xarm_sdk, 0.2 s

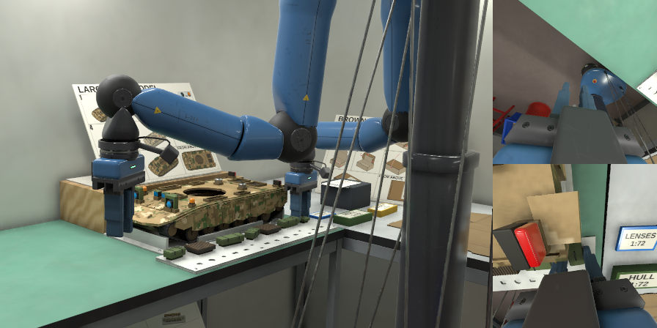R 342 -275 21, -1 0 -100, -5 -100 0, 34. L 276 482 155, 0 0 -100, 28 -96 0, 22. Base. Camera -486 1229 444, 55 -82 -16, -83 -56 3
right.set_servo_cartesian([342.4, -274.8, 20.6, -179.9, 0.3, -3.1])
right.set_gripper_position(305)
left.set_servo_cartesian([275.7, 482.0, 154.7, -180.0, -0.3, 16.2])
left.set_gripper_position(199)
base.move(0.0, 0.0, 0.0)

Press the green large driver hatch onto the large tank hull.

right.set_servo_cartesian([342.3, -274.7, 20.0, -179.9, 0.3, -2.9])
right.set_gripper_position(0)
left.set_servo_cartesian([275.6, 482.0, 154.7, -180.0, -0.3, 16.2])
base.move(0.1, 0.1, 0.0)
